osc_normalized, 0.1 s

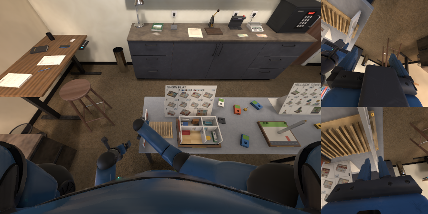R 504 125 126, 48 -1 -88, 0 100 0, 24. L 299 241 219, 50 6 -87, -40 90 -17, 94. Base. Head 0 56. Camera 101 0 951, 56 0 -83, 0 -100 0

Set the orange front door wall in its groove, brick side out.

[0.000, -0.002, -0.029, 0.000, 0.000, 0.000, 0.49, 0.000, 0.000, 0.000, 0.000, 0.000, 0.000, -0.99, 0.000, 0.000, 0.000, 0.000, 0.000]
